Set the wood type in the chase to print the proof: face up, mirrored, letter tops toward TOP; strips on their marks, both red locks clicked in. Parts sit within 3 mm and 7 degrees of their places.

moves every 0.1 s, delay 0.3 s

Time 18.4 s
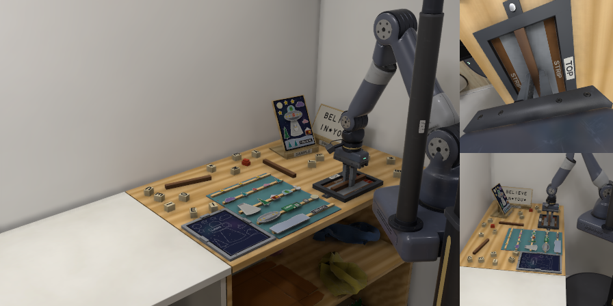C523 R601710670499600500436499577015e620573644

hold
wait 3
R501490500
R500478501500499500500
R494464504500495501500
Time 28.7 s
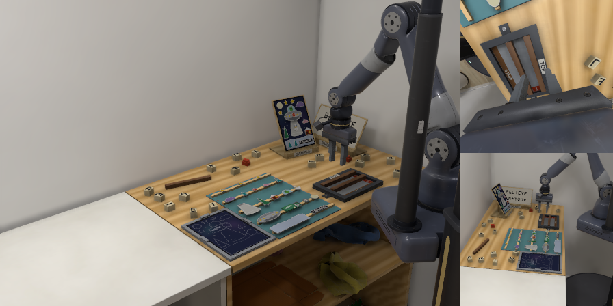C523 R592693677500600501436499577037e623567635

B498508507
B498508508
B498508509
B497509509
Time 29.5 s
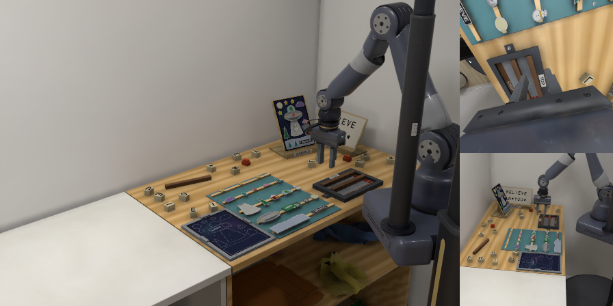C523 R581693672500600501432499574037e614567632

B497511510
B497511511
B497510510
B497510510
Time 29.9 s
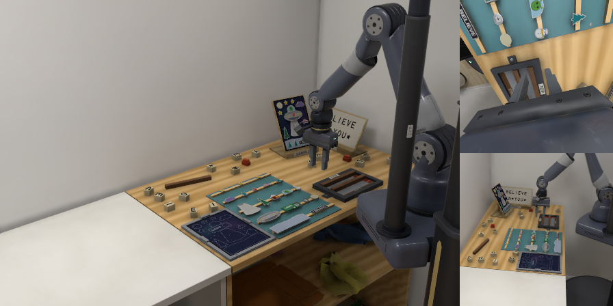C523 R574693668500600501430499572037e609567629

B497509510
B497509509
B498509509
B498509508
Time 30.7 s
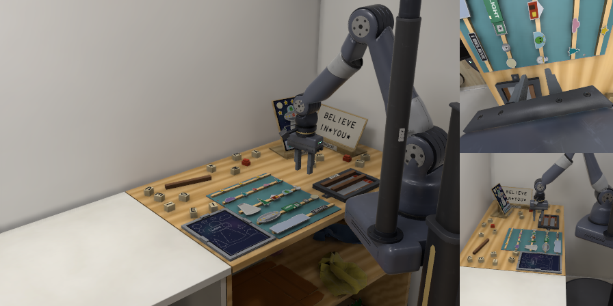C523 R561693660500600501426499567037e598567623

B498504504
B499504504
hold
B500502502
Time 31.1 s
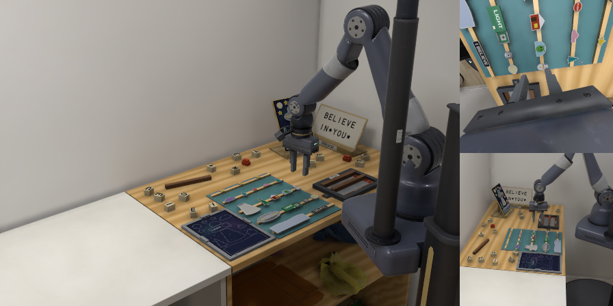C523 R558693658500600501425499566037e594567621

hold
hold
hold
hold
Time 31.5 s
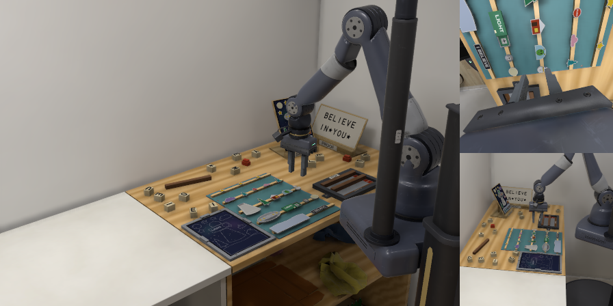C523 R556693657500600501425499566037e593567620

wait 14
R494499502500493501500
R485500505500484501500
R474500508501474501500
R465500511501464502500
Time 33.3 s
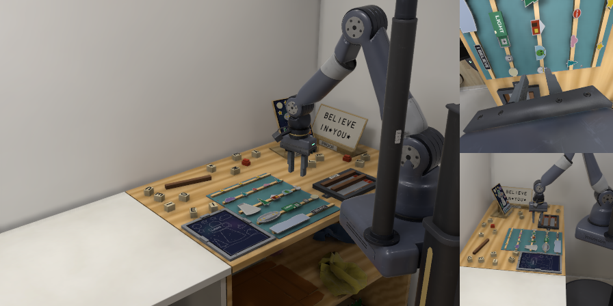C523 R556693657500600501425499566037e593567620

R459500512501459503500
R457500513502457503500
R458500513503457502500
R458500513503456502500
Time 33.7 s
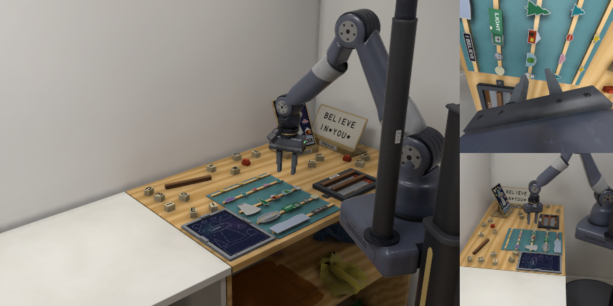C523 R545693660498600501406498534037e588571622

R458500512503457503500
R457500513504456503500
R458500513504457503500
R457499513504457502500
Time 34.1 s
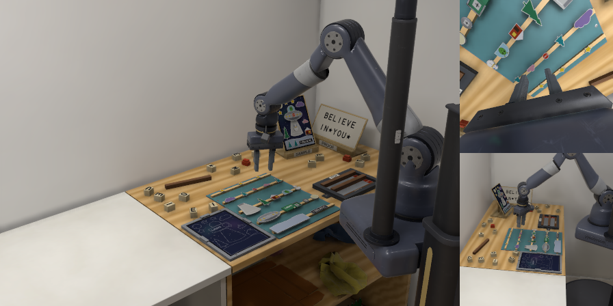C523 R526693666494600502405495470037e579578625

R457499514505456502500
R457500513506456503500
R458500512506457503500
R458500513507457502500
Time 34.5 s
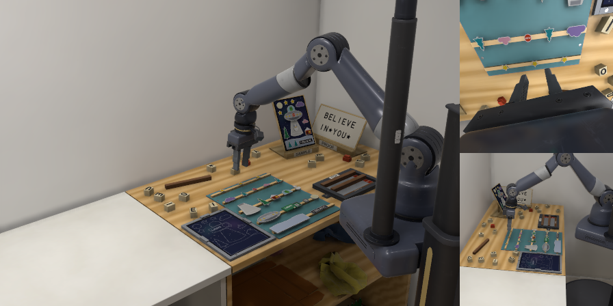C523 R507693672490599502442496418037e570588629

R458502513507459502500
R460506512506461502500
R472511508505473502500
R486514504503487502500
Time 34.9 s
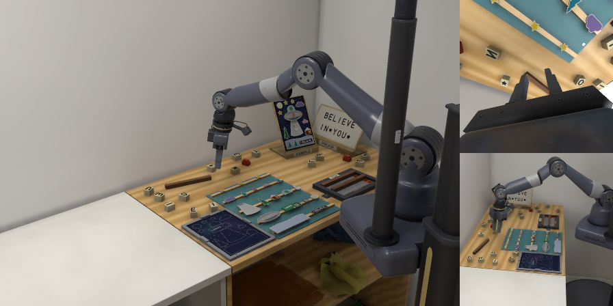C523 R489693678486599503504503400037e561603632

R495508502
hold
hold
hold
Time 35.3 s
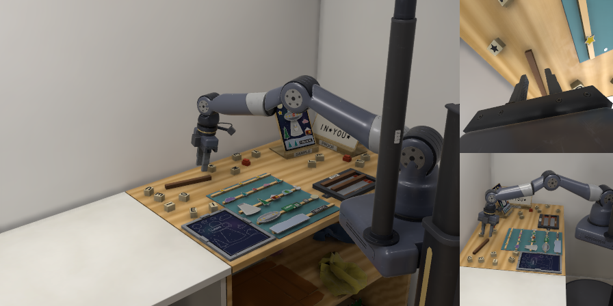C523 R476698682484599503543510410037e554620634

R499509501
R498519503
R498523503
R498518502
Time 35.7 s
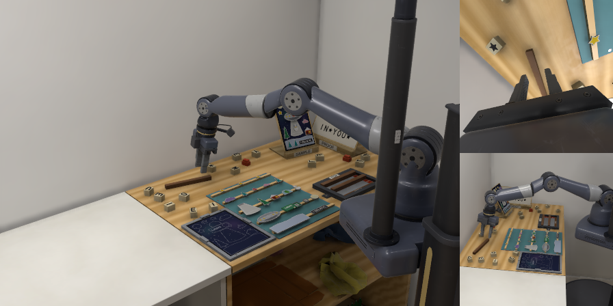C523 R476699682483598503543510411037e554621635

R499510500
hold
hold
hold
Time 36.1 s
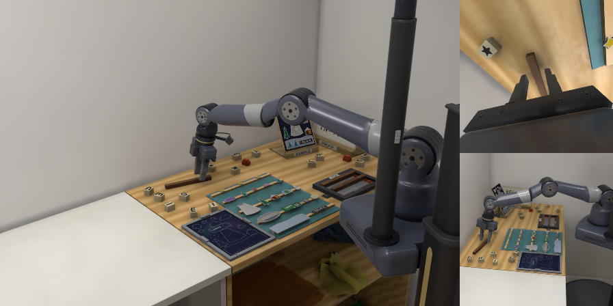C523 R474708684483599503543510410037e552630636

hold
R501499499500501500473
hold
hold
hold
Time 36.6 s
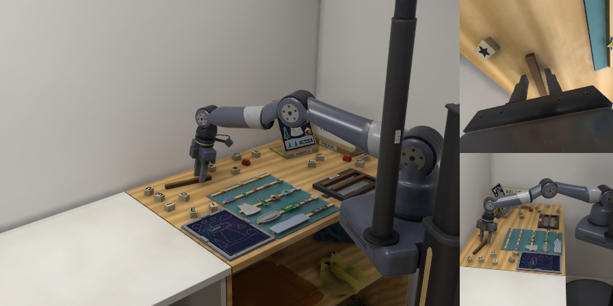C523 R474709683483598503543511410037e552630636

hold
hold
hold
hold
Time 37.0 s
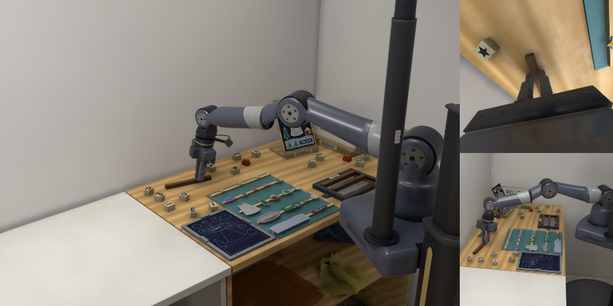C523 R474709683483599503542510410015e552630636

R503488499
R507475499
R519463498500499500500
R533461496500498500500
R548471494500498501500
R559488492500497500500
R564499492499497499500
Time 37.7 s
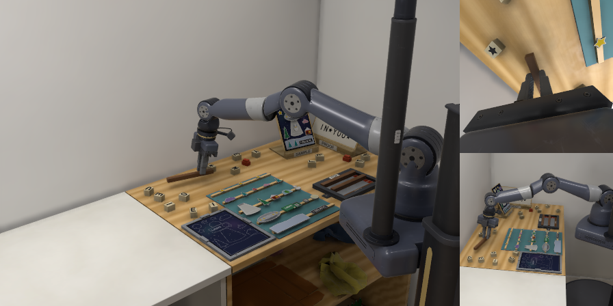C523 R477700683483599503543510410015e555619635

R566500493499497500500
R566500493499497500500
R564499492499497500500
R564499492500497499500
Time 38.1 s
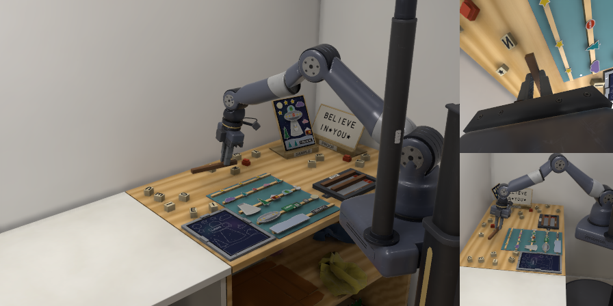C523 R500693680482598503547511412015e568593633

R564499493500497499500
R565500493499497500500
R564500493499497500500
R564499494500497500500
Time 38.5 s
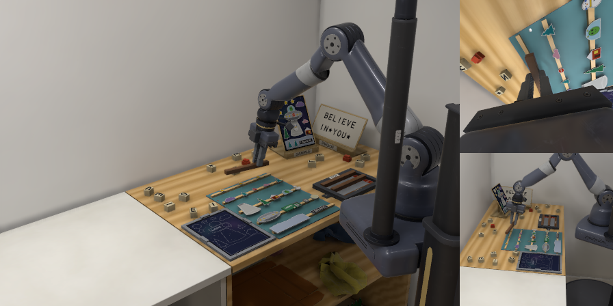C523 R528693677481598502550511414015e583579631

R564499494500497500500
R563499493499497500500
R564499493499497500500
R564499494500497500500
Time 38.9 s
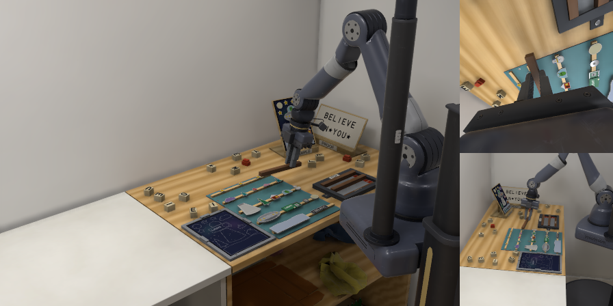C523 R556693675481598500554511417015e597570630

R564500494500496500500
R563500494500496500500
R563501494500497500500
R557506494500498500500
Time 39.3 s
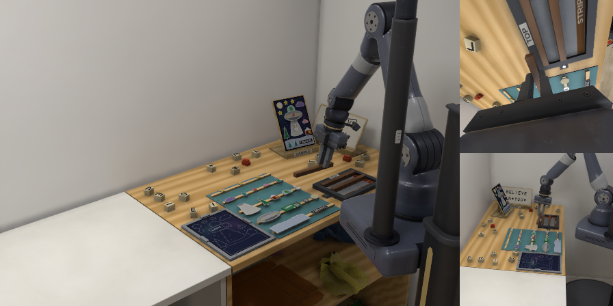C523 R583693672480598499558511419015e611565629

R548512494499498500500
R527518497499498499500
R509521499500499499500
R500514500
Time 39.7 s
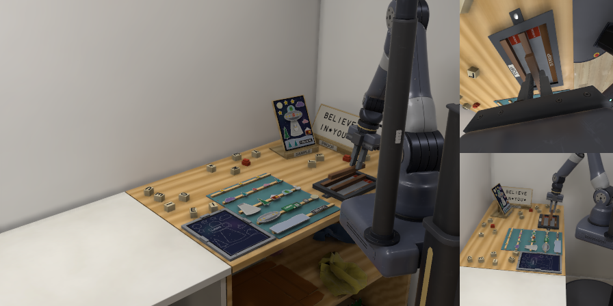C523 R609694669479598498562511422015e624564628

hold
R500500500
hold
hold
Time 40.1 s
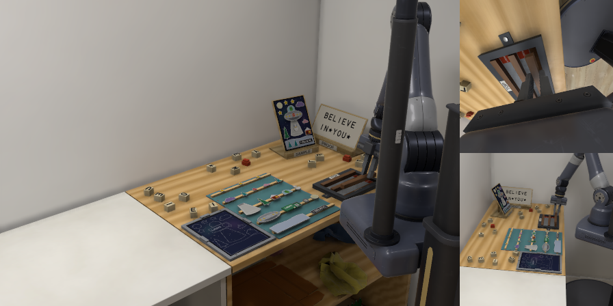C523 R616701668480598497563510423015e627567635

hold
R500500499
R499500499
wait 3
R503501500
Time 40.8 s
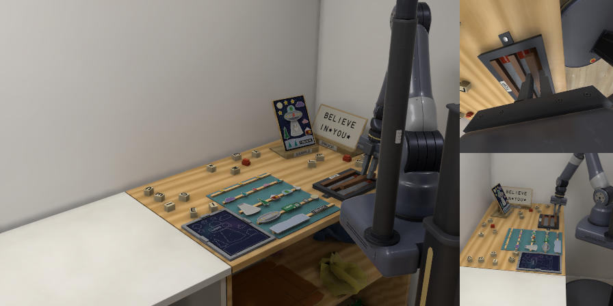C523 R615702668480598497563511423015e627567635

R504502499
R504506499
R502509499
R501507500
R502503501501500500500
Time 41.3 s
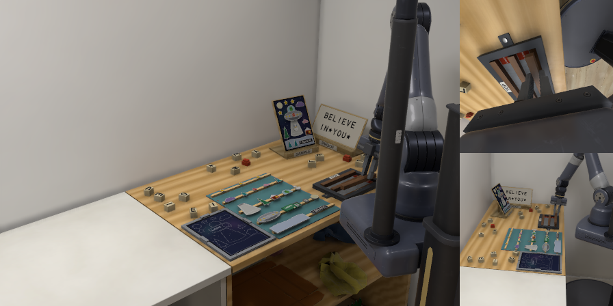C523 R616702668480598497563511423015e628568636

R502501501
R502501501
R501502500501500499500
R502503500502500498500
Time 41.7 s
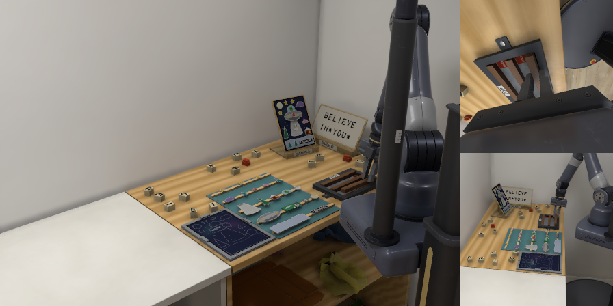C523 R617705668480598497563511423015e628569638

R502504499502500498500
R502504498
R501504498501500499500
R501504499
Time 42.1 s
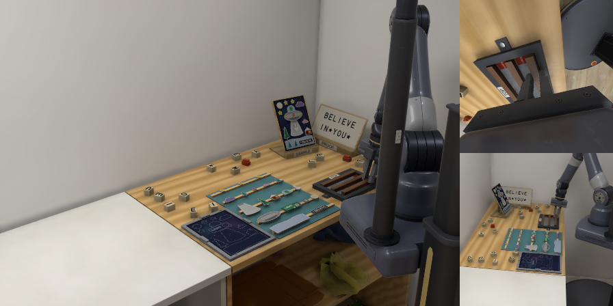C523 R617706668481598499563511423015e628570639

R501504498
hold
hold
R501501498499500499522
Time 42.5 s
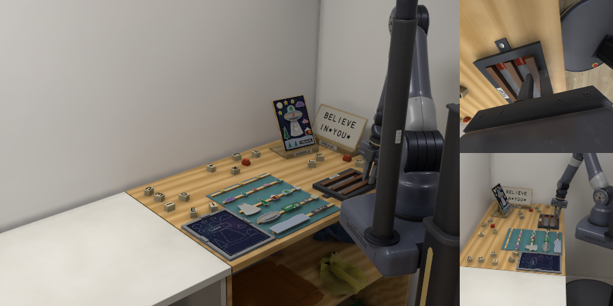C523 R617707667482598501563512423015e628570639

R501500498
hold
hold
hold
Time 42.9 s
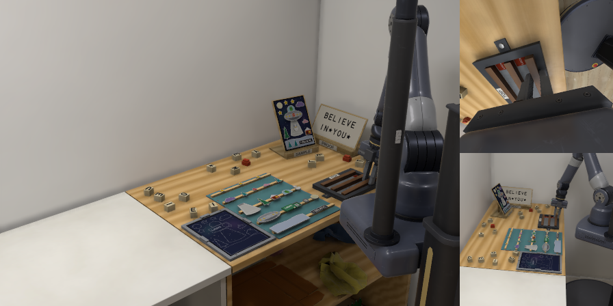C523 R617707667482598500563511423021e627570639

hold
hold
R502490500
R505479501500502500500
R511470508498512500500
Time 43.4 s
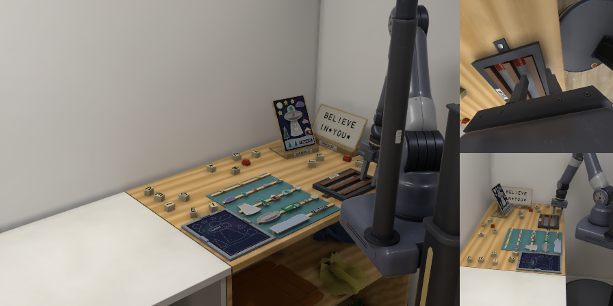C523 R617707667483599500563511423037e627570639

R516468517496524499500
R519478524494534498500
R518492526494539497500
R518499529494542496500
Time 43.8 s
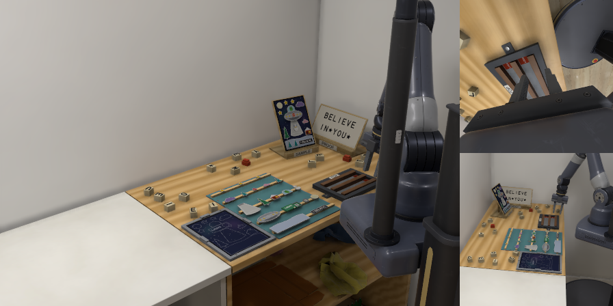C523 R621697670483599500553509416037e629566632

R518500528494542497500
R518500528495542497500
R518500528496543497500
R518500528496542497500
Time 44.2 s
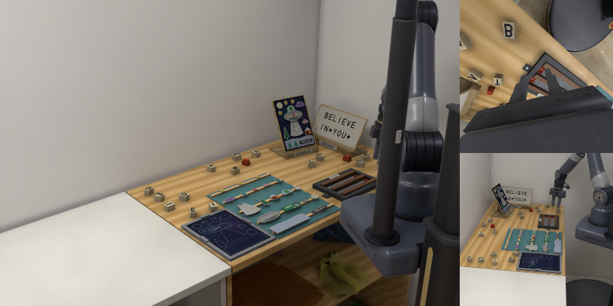C523 R628693681488599500498500400037e631566632

R519500528496543497500
R518500528497543496500
R517500528497543496500
R518500529498544497500
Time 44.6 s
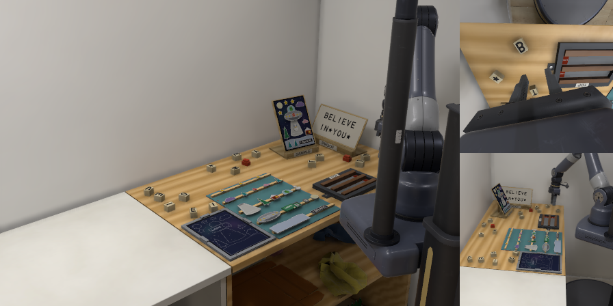C523 R637693694492600500439495421037e634570639

R518500527499542497500
R518504527499542497500
R516509526499539497500
R510514517500526498500
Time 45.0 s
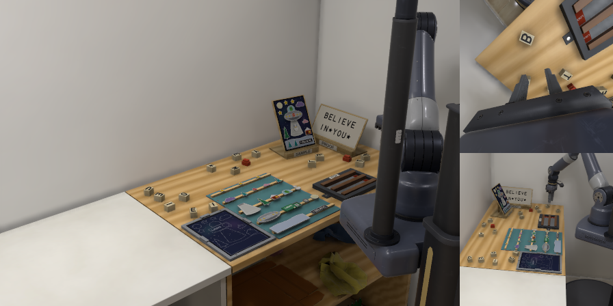C523 R644694706496600500404496473037e636576646

R505517507501513499500
R502511501501504500500
R501504499500501500500
hold
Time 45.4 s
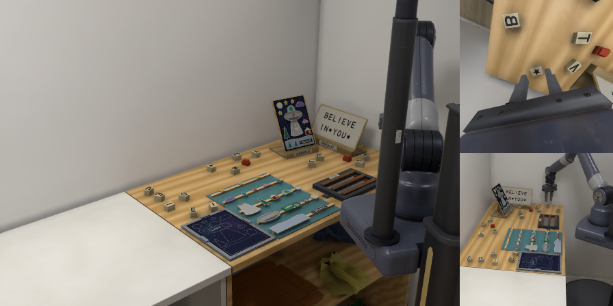C523 R650698715500600500402500520037e639583653

R500499499
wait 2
R500499499
hold
R500499499
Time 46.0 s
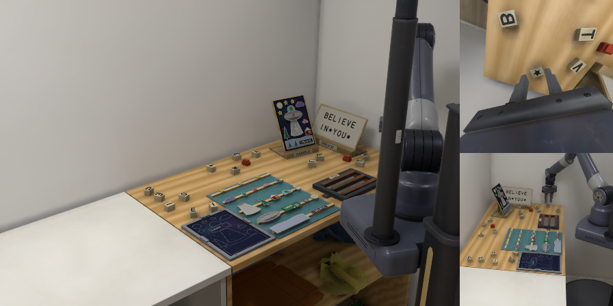C523 R650700715500600500402500522037e639585654

hold
R500499499
hold
R500503500500499500500
R500511502500496500500
R500516502501495500500
R500517500
R500512499
R500505499
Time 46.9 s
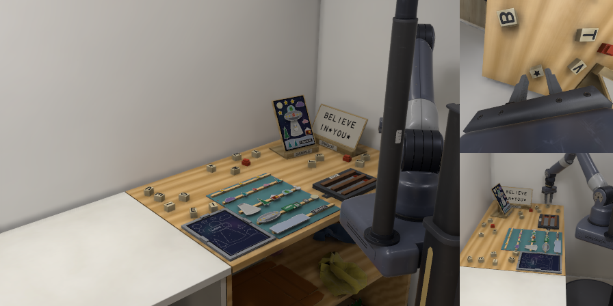C523 R650702716500600500402500519037e639586655

hold
hold
R500499499500500500483
hold
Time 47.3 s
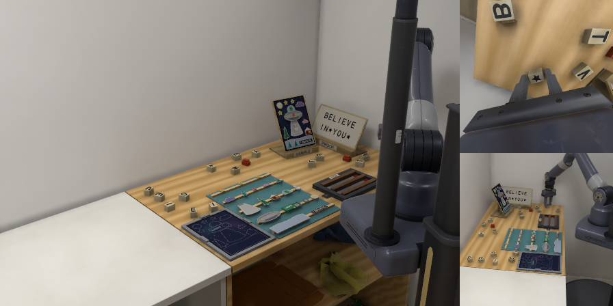C523 R650708716500600500401500517037e640589658

hold
hold
hold
hold
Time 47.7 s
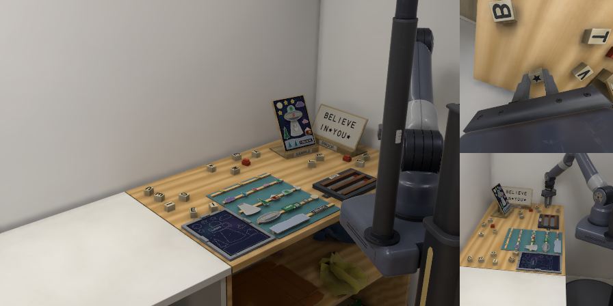C523 R650708716500600500401500517028e640589658

R501489500
R499478498500499500500
R492467490499490499500
R483464481498479499500
R474475472497469499500
R468491466496462499500
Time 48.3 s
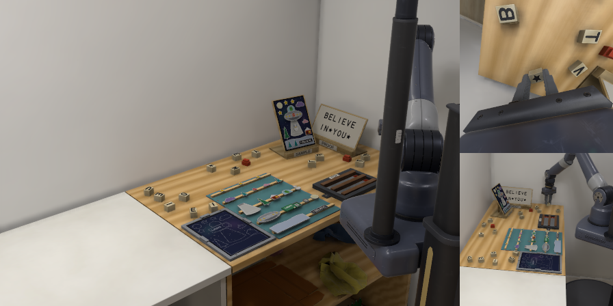C523 R649700714500600500401500511028e638583653

R466498463496459499500
R465499462496458499500
R466499462495458500500
R465499462494457501500
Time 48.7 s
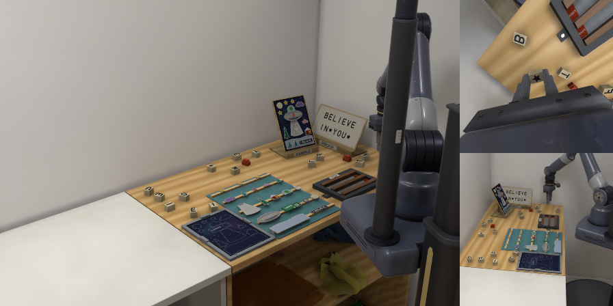C523 R638693703503600496406502466028e633576647

R466500462494458501500
R466500462494458502500
R465499463493457502500
R466499463493458503500
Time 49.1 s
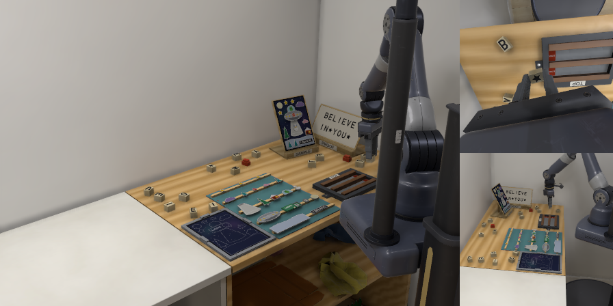C523 R623693687507599492444497417028e624570639

R466499463492459503500
R466500462492459504500
R468502464492460504500
R471505467492464504500
